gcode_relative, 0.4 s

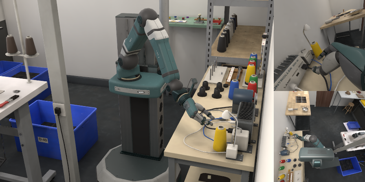R 418 530 860, -7 87 -49, 100 4 -7, 18, tips 15 23 124, 15 70 125, 7 43 74. Base. Camera 1772 747 1612, -84 -35 -41, -36 93 -4

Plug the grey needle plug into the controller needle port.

G91 G1 X-15.8 Y-0.7 Z-3.5 A-0.1 B0.1 C0.9 S18.7
